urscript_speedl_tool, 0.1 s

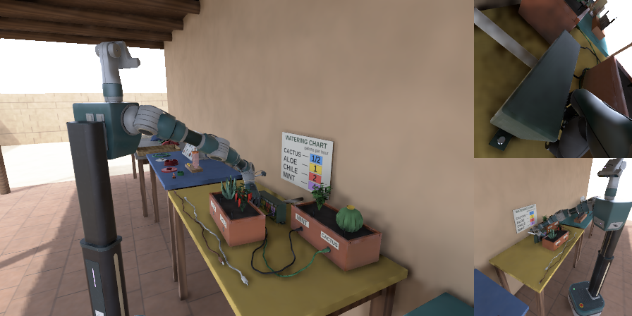R 87 603 1346, -11 99 7, 37 10 -92, 1, tips 16 36 105, 18 58 107, 7 45 62, -10 43 56, -22 42 51. Base. Camera 626, 0 23 97, 100 1 0

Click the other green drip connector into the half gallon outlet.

speedl(in_tool([0.000, 0.000, 0.000, 0.00, 0.00, 0.00]), a=5)
rq_move(255)
set_thumb([0.000, 0.000, 0.000])
set_index([0.000, 0.000, 0.000])
set_middle([0.000, 0.000, 0.000])
set_ring([0.000, 0.000, 0.000])
set_little([0.000, 0.000, 0.000])
set_base([0.000, 0.000, 0.00])
